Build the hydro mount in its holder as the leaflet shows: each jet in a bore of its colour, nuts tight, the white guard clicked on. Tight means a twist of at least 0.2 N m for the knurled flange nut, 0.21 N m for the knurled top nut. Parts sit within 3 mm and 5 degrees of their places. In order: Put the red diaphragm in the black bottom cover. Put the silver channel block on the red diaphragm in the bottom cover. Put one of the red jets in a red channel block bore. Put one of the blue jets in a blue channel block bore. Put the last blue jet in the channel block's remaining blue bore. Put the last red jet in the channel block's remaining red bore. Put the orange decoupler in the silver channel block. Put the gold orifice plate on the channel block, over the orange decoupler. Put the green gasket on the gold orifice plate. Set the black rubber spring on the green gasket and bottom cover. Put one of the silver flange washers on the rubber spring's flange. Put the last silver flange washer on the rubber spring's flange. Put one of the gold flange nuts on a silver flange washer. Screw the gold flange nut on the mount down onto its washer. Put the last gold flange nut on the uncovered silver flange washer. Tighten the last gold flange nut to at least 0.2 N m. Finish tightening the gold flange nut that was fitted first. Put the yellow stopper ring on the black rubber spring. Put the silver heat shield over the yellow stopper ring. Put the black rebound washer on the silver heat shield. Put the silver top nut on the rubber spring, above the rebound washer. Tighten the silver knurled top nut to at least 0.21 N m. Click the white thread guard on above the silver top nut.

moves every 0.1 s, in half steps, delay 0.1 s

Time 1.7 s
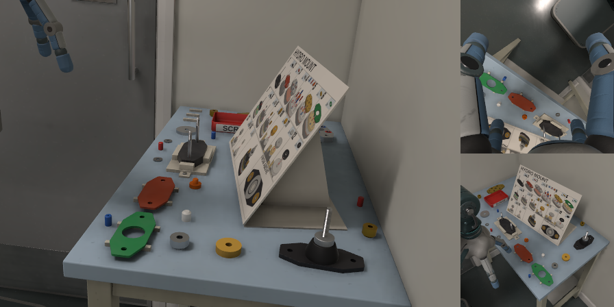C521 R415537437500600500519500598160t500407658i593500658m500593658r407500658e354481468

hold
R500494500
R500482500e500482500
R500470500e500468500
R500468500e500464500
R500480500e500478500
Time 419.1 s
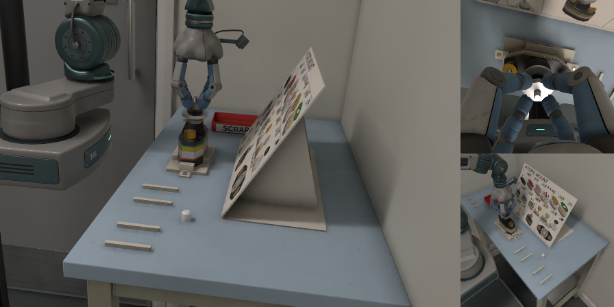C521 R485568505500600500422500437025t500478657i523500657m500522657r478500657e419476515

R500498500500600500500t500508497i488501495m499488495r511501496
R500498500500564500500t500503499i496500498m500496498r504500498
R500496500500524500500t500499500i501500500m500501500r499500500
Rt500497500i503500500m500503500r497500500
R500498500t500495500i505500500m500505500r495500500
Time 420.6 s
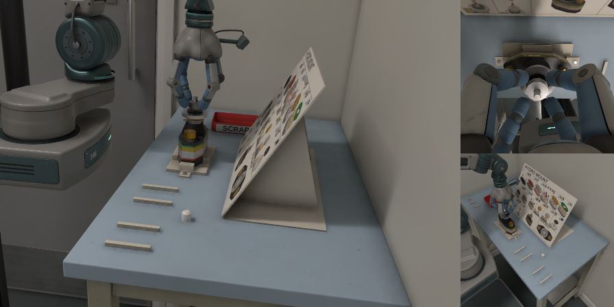C521 R485568505500600500438500422039t500471657i529500658m500529658r471500658e419476515

R501500499500394500500
R501500499500392500500
R499500501500392500500
R500500500500394500500
R501500499500394500500
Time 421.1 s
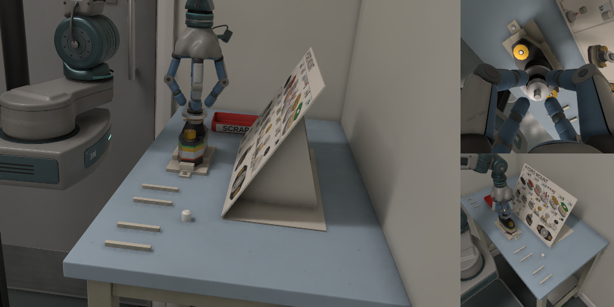C521 R485568505500600500530500405039t500471657i529500658m500529658r471500658e419476515

R500500500500392500500
R500500500500392500500
R500500500500394500500
R499500499500394500500e501500504
R500500500500392500500
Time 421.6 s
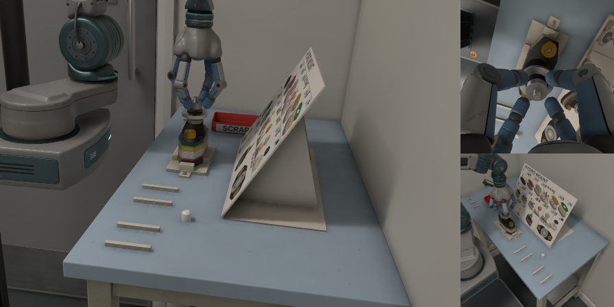C521 R485568505500600500596500471039t500471657i529500658m500529658r471500658e418476514

R499498501500392500500
R501500499499394501500
R501500499499394501500
R500500500500392500500
R500500500500392500500
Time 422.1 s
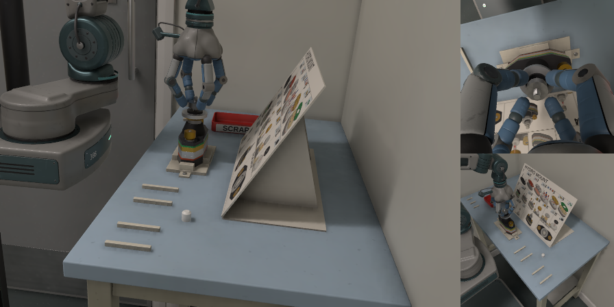C521 R485568505500600500578500563039t500471657i529500658m500529658r471500658e418476514

R500500500500394500500
R500500500500394500500
R499500499500392500500
R499500499500392500500e499500499
R500500500500394500500
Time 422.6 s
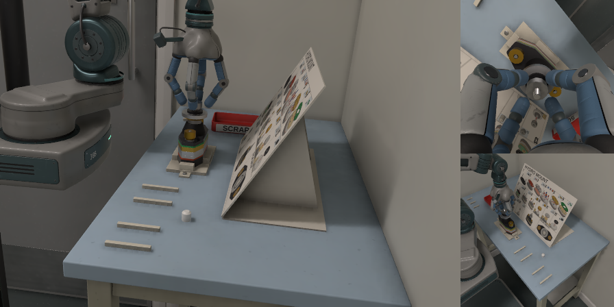C521 R485568505500600500491500600039t500471657i529500658m500529658r471500658e418477512

R500500500500394500500
R501500499500392500500
R500500500500392500500
R500498500500400500500
R500498500500438500500e499502499
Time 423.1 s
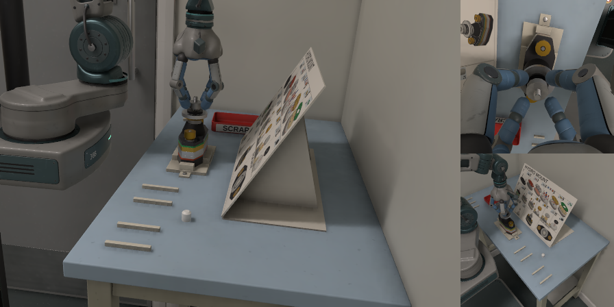C521 R485568505500600500413500549039t500471657i529500658m500529658r471500658e417477509

R500500500500476500500
hold
hold
hold
R499502499t500505500i494500500m500495500r505500500
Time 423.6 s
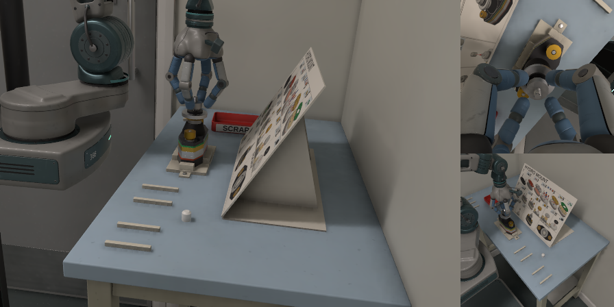C521 R485568505500600500405500531039t500471657i529500658m500529658r471500658e417477510

R499504499500508500500
R501502499500544500500t500505500i494500500m500495500r505500500
R500500500500582500500t500505500i494500500m500495500r505500500
R500500500500604500500t500505500i494500500m500495500r505500500
R500500500500608500500t500501500i498500500m500499500r501500500
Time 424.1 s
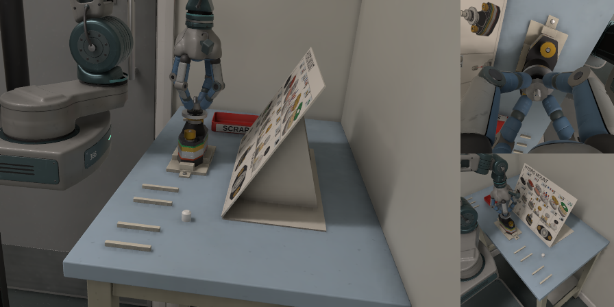C521 R485568505500600500425500566028t500477658i523500658m500523658r476500658e418477511

R500500500500608500500t500504498i493500496m500493497r507500497
R500502500500608500500t500508496i487500493m500488494r512500494
R500500500500606500500t500511495i483500491m500484492r516500492
R500500500500606500500t500510495
R500498500500608500500
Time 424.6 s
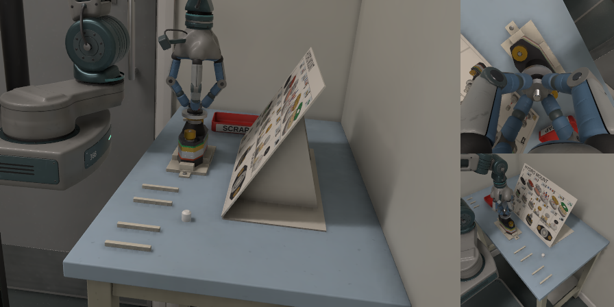C521 R485569505500600500512500599025t500478657i522500658m500522657r478500657e418477513

R500498500500608500500
R500498500500608500500
R500498500500608500500
R500498500500608500500
R500498500500606500500
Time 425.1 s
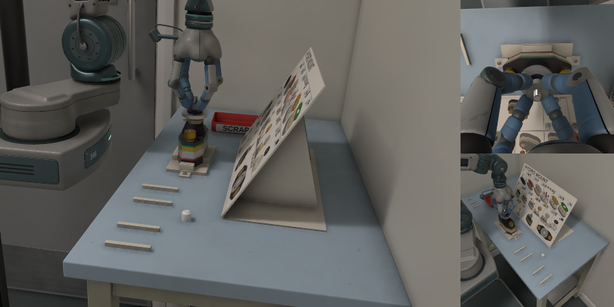C521 R485569505500600500589500545025t500478657i522500657m500522657r478500657e418476514

R500498500500606500500
R500498500500608500500
R500498500500608500500
R500498500500606500500
R500498500500606500500
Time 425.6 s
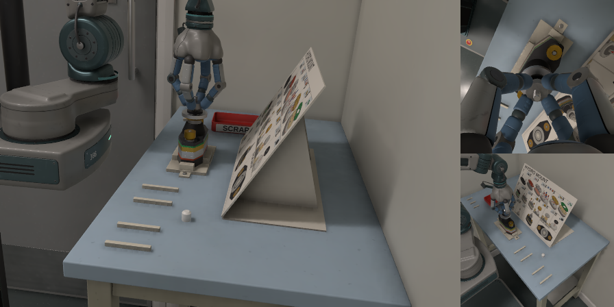C521 R485569505500600499587500451025t500478657i522500657m500522657r478500657e419476514

R500498500500608500500
R500498500500608500500
R500498500500608500500
R500498500500608500500
R500498500500606500500
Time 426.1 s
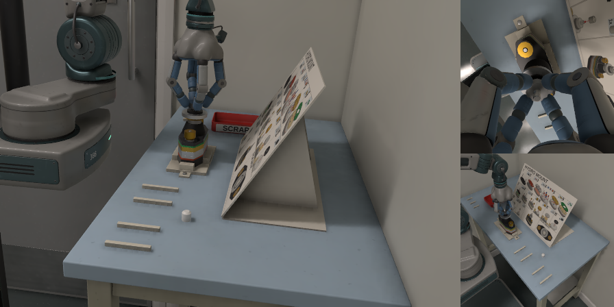C521 R485569505499600500509500400025t500478657i522500657m500522657r478500657e419476514

R500498500499606499500
R500498500499608499500
R500496500501608499500
R500496500501608499500
R500498500500608500500
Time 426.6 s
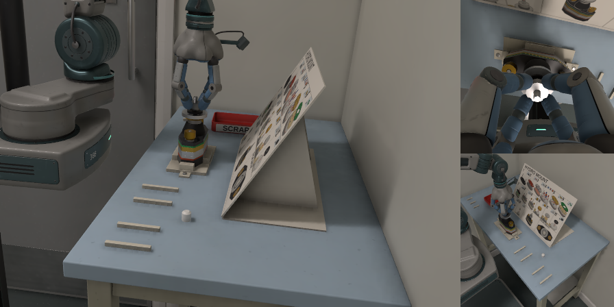C521 R485569505500600501422500437025t500478657i522500657m500522657r478500657e419476515

R500496500500600500500t500507497i488500495m500489495r511500495
R500496500500564500500t500502499i496500498m500496498r504500498
Rt500499500i501500500m500501500r499500500
Rt500497500i503500500m500503500r497500500
Rt500495500i505500500m500505500r495500500
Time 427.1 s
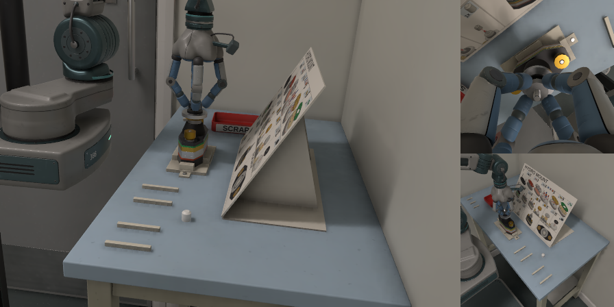C521 R485569505500600500401500490028t500477657i523500658m500524658r476500658e419476515

Rt500494500i506500500m500506500r494500500
Rt500496500m500504500r496500500
Ri502500500
R500500500500494500500
R500500500500458500500
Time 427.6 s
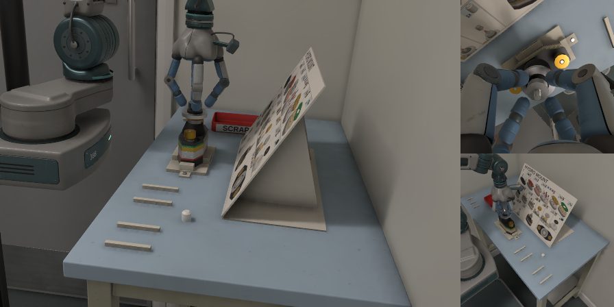C521 R485568505500600500401500489039t500471657i529500658m500529658r471500658e419476515

R500500500500418500500
R500500500500396500500
R500500500500392500500e501498504
R499500499500392500500
R497500500500394500500
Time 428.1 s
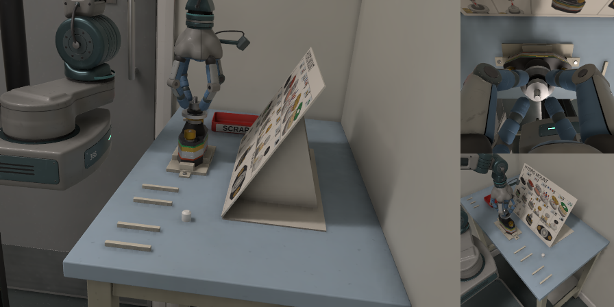C521 R485568505500600500437500422039t500471657i529500658m500529658r471500658e419476515

R501500499500394500500
R501500499500392500500
R500500500500392500500
R500500500500394500500
R500500500500394500500
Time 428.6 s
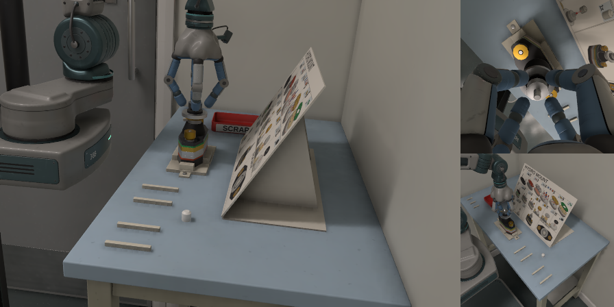C521 R485568505500600500530500404039t500471657i529500658m500529658r471500658e419476515

R500500500500392500500
R500500500500392500500
R501500499500394500500
R500498500500394500500e503498503
R500500500499392501500
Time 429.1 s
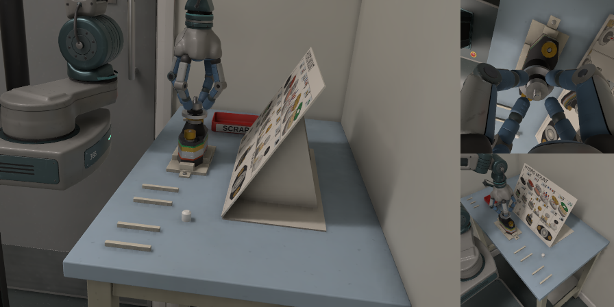C521 R485568505500600500596500471039t500471657i529500658m500529658r471500658e418476514

R499500501500392500500
R500500500500394500500
R501500499500394500500
R499500499499392501500
R500500500500392500500
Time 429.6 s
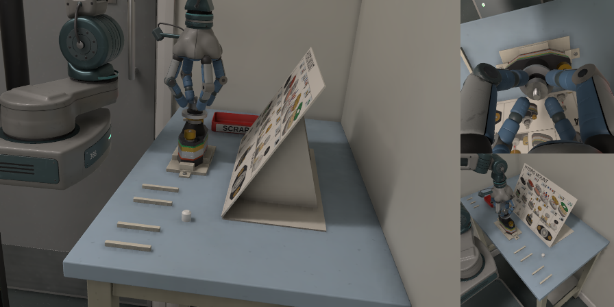C521 R485568505500600500578500563039t500471657i529500658m500529658r471500658e418476514

R500500500500394500500
R500500500500394500500
R500500500500392500500e500502500
R500498500500392500500
R499500499500394500500
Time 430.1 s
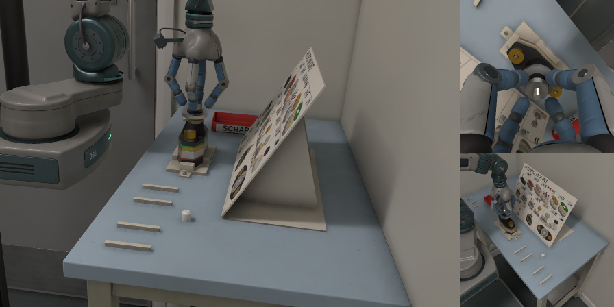C521 R485568505500600500501500600039t500471657i529500658m500529658r471500658e418476513

R500500500500394500500
R501500499500392500500
R500500500500392500500
R500500500500400500500
R500500500500436500500e497500500
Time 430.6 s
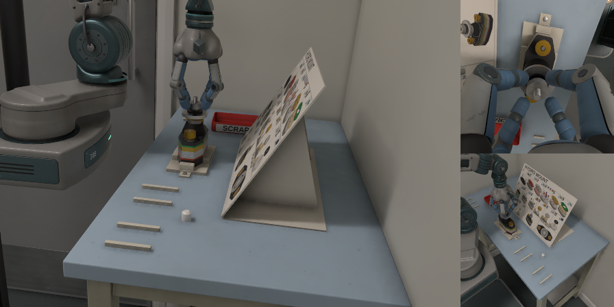C521 R485568505500600500413500549039t500471657i529500658m500529658r471500658e418477510

hold
hold
hold
hold
Rt500504500i494500499m500495500r505500500
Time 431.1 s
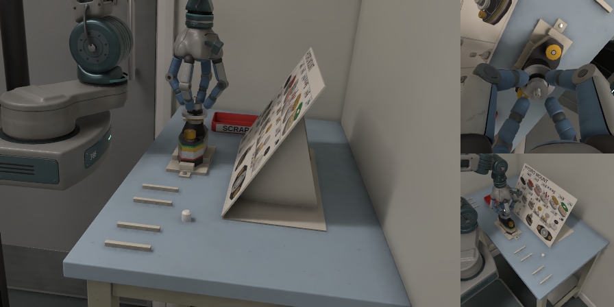C521 R485568505500600500405500531039t500471657i529500658m500529658r471500658e418477510

R501502499500508500500
R501502499500544500500t500504500i494500500m500495500r505500500
R500502500500582500500t500504500i495500500m500494500r505500500
R500500500500602500500t500504500i495500500m500494500r505500500
R500500500500606500500t500504500i500500499m500499500r505500500
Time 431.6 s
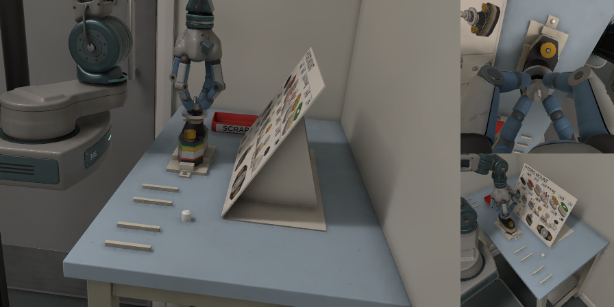C521 R485569505500600500419500558029t500476657i523500658m500524658r476500658e418477511

R500500500500608500500t500502499i495500498m500495498r504500498
R500500500500608500500t500505497i489500495m500489494r510500495
R500500500500608500500t500508495i483500492m500483491r515500492
R500500500500606500500t500509496i483500492r516500492
R500498500500606500500
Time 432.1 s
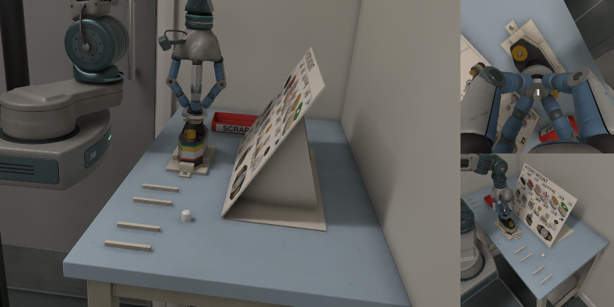C521 R485569505500600500503500600025t500478657i522500657m500522657r478500657e418476513

R500498500500608500500m500485493r515500493
R500498500500608500500
R500498500500608500500
R500498500500608500500
R500498500500606500500
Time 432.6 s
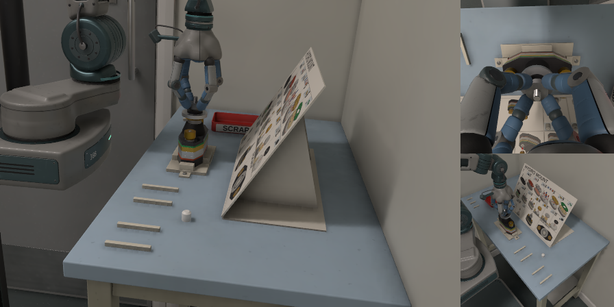C521 R485569505500600500589500545025t500478657i522500657m500522657r478500657e418476514

R500498500500606500500
R500498500500608500500
R500498500500608500500
R500498500500608500500
R500498500501606499500
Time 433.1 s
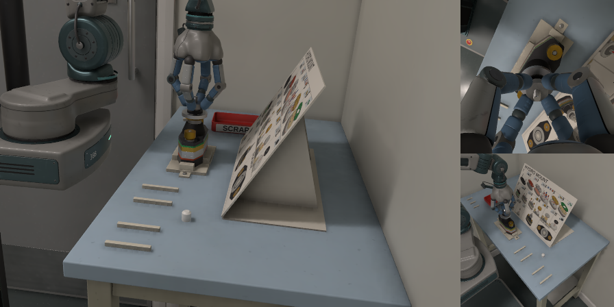C521 R485569505500600499587500451025t500478657i522500657m500522657r478500657e419476514

R500498500501606499500
R500498500500608500500
R500498500500608500500
R500498500500608500500
R500496500500608500500
